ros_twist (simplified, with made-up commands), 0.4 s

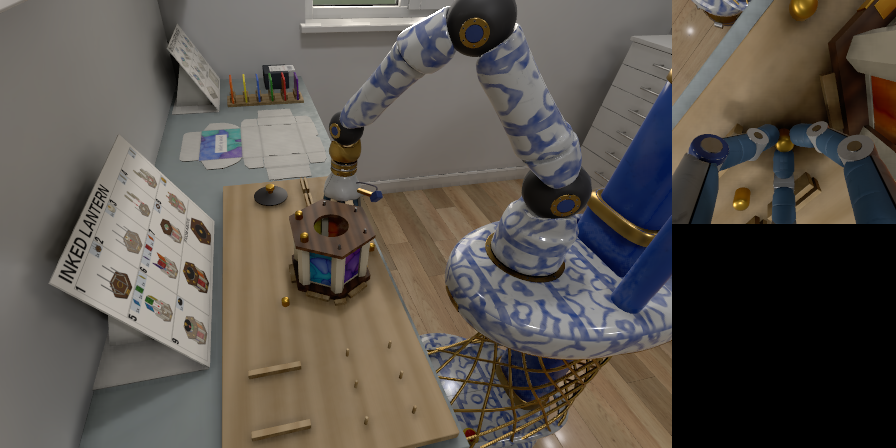R 416 -214 38, 4 10 -99, 96 26 6, 11, tips 0 -13 146, 12 7 147, -12 7 146. Base. Camera 584 487 639, -17 -75 -64, -98 19 3

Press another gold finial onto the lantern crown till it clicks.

twist: {linear: {x: -0.001, y: -0.002, z: 0.024}, angular: {x: 0.00, y: 0.00, z: 0.00}}
gripper: {position: 0.014}
thumb: {thumb_x: 0.000, thumb_y: 0.032, thumb_z: -0.025}
index: {index_x: -0.037, index_y: -0.023, index_z: -0.038}
middle: {middle_x: 0.039, middle_y: -0.023, middle_z: -0.037}
cmd_vel: {linear: {x: 0.000, y: 0.000}, angular: {z: 0.000}}
